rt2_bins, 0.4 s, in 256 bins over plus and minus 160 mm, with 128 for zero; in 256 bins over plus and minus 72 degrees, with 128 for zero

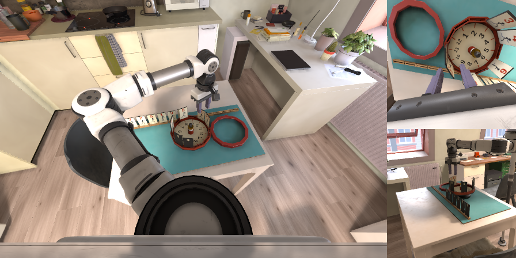R 715 -46 936, 0 0 -100, -62 78 0, 40. Base. Head 0 54. Camera 243 0 1421, 59 0 -81, 0 -100 0

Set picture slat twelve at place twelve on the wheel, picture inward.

0 164 190 133 128 128 200 162 128 128 128 128 128
